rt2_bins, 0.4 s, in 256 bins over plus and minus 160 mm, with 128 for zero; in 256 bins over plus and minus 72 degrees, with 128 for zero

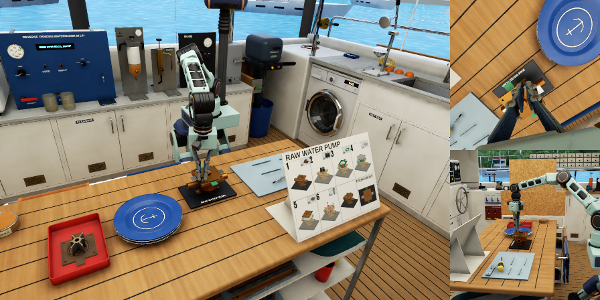R 582 -282 125, 0 0 -100, -39 -92 0, 8. Base. Camera 1389 -648 745, -75 43 -50, 47 88 5

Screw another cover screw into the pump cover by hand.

0 128 128 120 128 128 128 255 128 128 128
